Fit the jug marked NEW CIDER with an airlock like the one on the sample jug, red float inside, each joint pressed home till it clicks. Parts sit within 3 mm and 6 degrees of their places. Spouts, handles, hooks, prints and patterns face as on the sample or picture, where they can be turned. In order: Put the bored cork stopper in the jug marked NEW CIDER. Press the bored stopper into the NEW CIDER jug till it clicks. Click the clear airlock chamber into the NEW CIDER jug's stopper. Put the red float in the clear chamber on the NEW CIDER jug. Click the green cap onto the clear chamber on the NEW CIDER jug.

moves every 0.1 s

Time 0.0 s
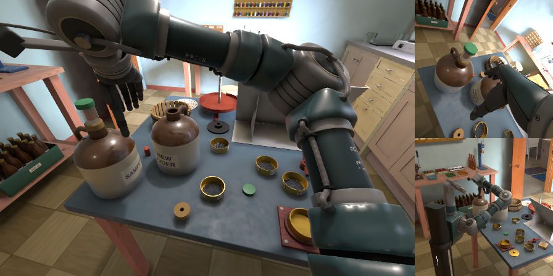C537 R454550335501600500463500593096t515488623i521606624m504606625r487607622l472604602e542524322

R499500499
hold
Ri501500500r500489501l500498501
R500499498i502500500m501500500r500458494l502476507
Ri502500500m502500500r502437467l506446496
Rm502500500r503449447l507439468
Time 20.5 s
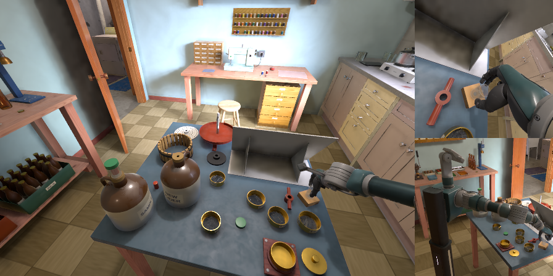C537 R610651361500600500548500588040t516518624i524572626m506573625r490540566l478539560e618558270

Rt499504500i500495500m500495500
Rt499504500i500494500m500495500
Rt500505500i500494500m500495500
Rt500505500i500494500m500495500
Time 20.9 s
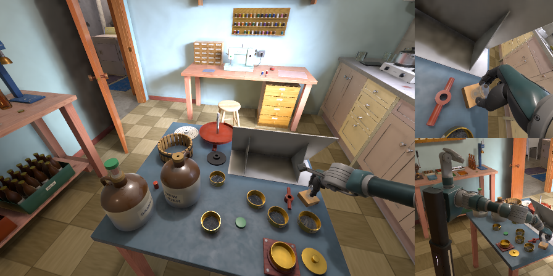C537 R610652361500600500548500588030t515522625i524566626m506568625r490540566l478539560e618558271

Rt500501500i500499500m500495500
R499495499t501509498i499495498m500497498r500500499
R499490498t502526493i498488496m499490496r500500497l501500498
R499481498t504540484i497481493m499484492
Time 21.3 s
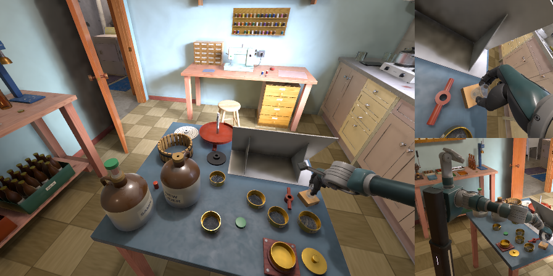C537 R610649361500600500548500588026t515524624i524564625m506566625r490541564l479539559e618558270

R499474498t505541482i497480492m499481491r500500497l501500497
R499472499t505541482i497479492m499479491r500500497
R499476499t504540483i497478492l501500497
R499483499r500500497
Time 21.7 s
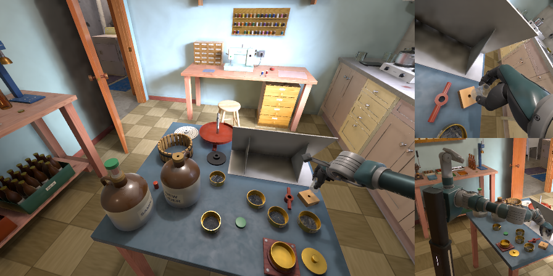C537 R610639361500600500548500588024t515525624i524563625m504566625r490540561l479539555e620557265

R500489499t504540482l500500498
R499494499r500501497l500500498
hold
Rr500501497l500501498
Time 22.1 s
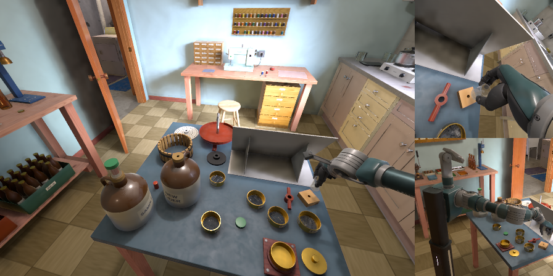C537 R610637361500600500548500588024t515525624i524563626m504566625r490541558l479540553e620556264

hold
hold
Rt503540482r500501499l500501499 B501504498
B504510494
B508518489
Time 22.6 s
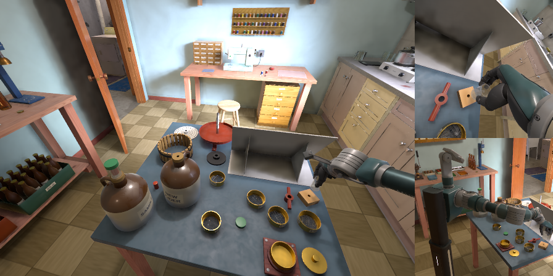C537 R610637361500600500548500588024t515525624i524563626m504566625r490542556l478541551e619556264

B511525484
B514532480
B517539476
B520545473
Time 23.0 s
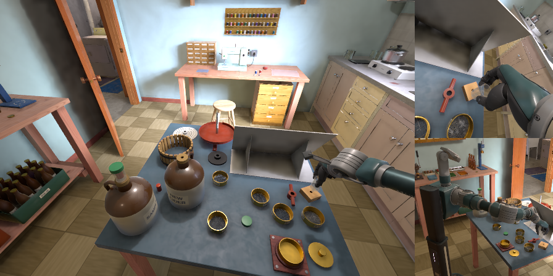C537 R609637361500600500548500588024t514525624i524563626m504566625r490542556l478541551e619556264

B522550470
B524554466
B526558463
R500500499 B528562461
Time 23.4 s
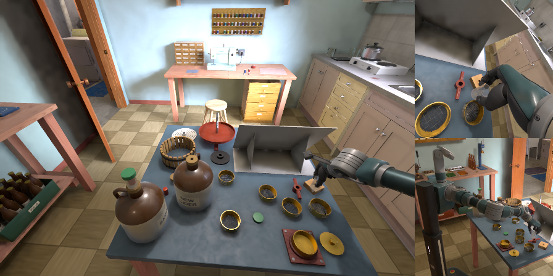C537 R610637361500600500548500588024t514525624i524563626m504566625r490542556l478541551e620556264

B530565460
B531567458
B531568457
B531569457
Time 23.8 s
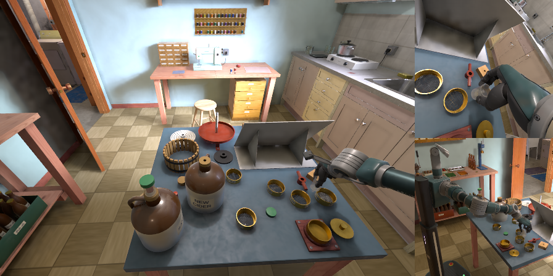C537 R610637361500600500548500588024t514525624i524563626m504566625r490542556l478541551e620556264

B531569458
B531568458
Rt502533487i497482493m501482492r499501499l500501499 B530565459
Rt501528490i497484494m502484493 B528562461
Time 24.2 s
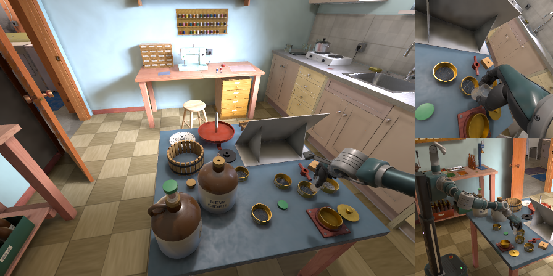C537 R610637361500600500548500588024t514525624i524563625m504566625r490542556l478541551e620556265

B526559463
Rt502529490i498485495 B525555466
B523551468
Rt505531489m498485493 B520545472
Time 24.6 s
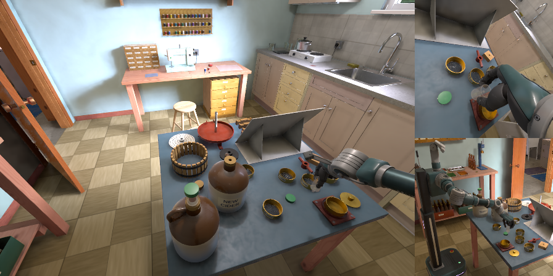C537 R611637361500600500548500588025t512524624i524562625m508566625r490543555l478542550e620556265

Rt505532488i497485494m498484493 B517539475
Rt506533488 B514533480
Rt506534488i497484494m499483493 B511526484
Rt506534487m499483492 B508519488
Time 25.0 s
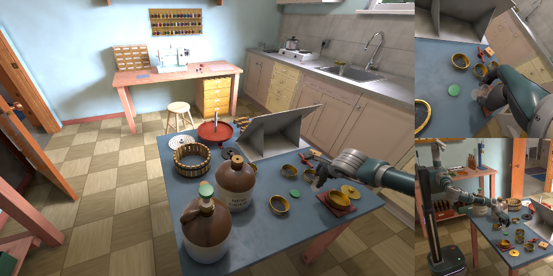C537 R611637361500600500548500588025t513524624i523563625m506566625r490543555l478542550e620556264

Rt505535487i498483494m499482492 B505512493
Rt505536486
Ri497482493m500482492
Rt506537485
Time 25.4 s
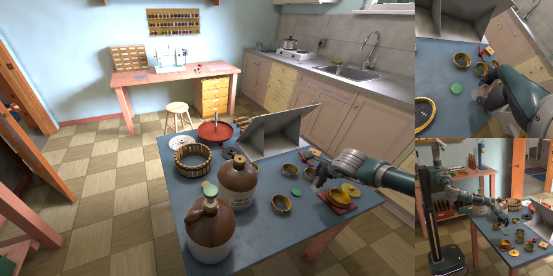C537 R611637361500600500548500588025t513524624i524562625m506566625r490543555l478542550e620556264

Rt506538485i497482493
hold
Rt506540483i497481492m499481491
Ri496481492m498480491
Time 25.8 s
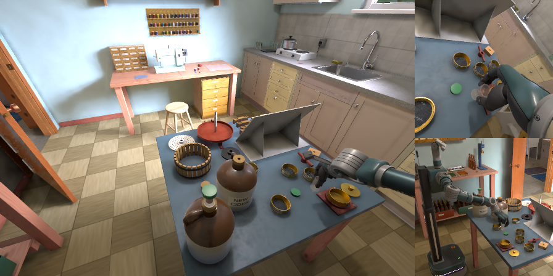C537 R610637361500600500548500588025t514524624i524562625m507566625r490543555l478542550e620556264

Rt506541483i496480492
Rt507541482
hold
hold
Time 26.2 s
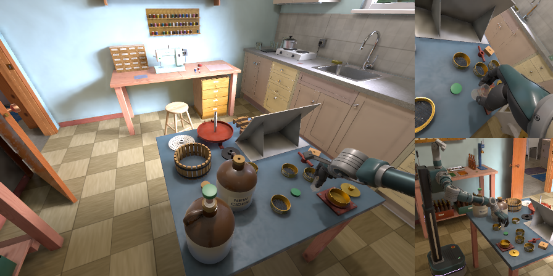C537 R610637361500600500548500588024t515525624i524562625m505566625r490543555l478542550e620556264

R496498499
R492496500
R483491503
R474485505
